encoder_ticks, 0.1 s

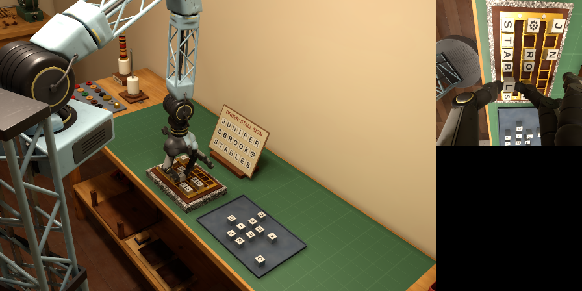R joints 13 62 2 121 22 -6 -7, 541 -98 100, 4 -2 -100, 89 -45 4, 20, tips 0 -23 176, 30 111 168, 0 20 178, -30 111 168. Torso joints 855. Camera -579 -743 1094, 76 34 -56, 44 -90 5
2195,2757,2068,3423,2294,1980,1967,20,0,-23,176,30,111,168,0,20,178,-30,111,168,855

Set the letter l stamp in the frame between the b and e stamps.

2193,2759,2073,3422,2286,1981,1960,6,0,-20,175,30,111,168,0,16,176,-30,111,168,855
